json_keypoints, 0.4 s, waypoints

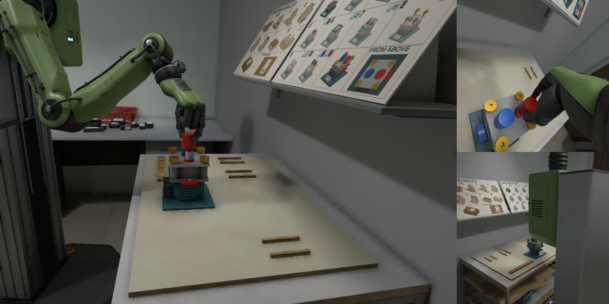R 558 -332 1017, 0 0 -100, 78 -63 0, 17, tips 15 24 124, 16 67 125, 7 45 62, -10 43 56. Base. Camera 629 -1018 1193, 4 95 -30, 100 -2 7
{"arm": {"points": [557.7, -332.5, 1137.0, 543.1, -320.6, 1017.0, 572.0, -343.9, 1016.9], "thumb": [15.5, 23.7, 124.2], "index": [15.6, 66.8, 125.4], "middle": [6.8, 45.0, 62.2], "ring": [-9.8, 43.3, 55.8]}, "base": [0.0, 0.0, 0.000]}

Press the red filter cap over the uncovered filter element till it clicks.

{"arm": {"points": [559.4, -333.7, 1132.0, 550.8, -326.9, 1012.1, 567.7, -340.5, 1012.0], "thumb": [17.4, 40.8, 120.0], "index": [17.1, 49.6, 120.3], "middle": [6.8, 44.0, 63.1], "ring": [-9.8, 42.4, 55.7]}, "base": [0.0, 0.0, -0.001]}
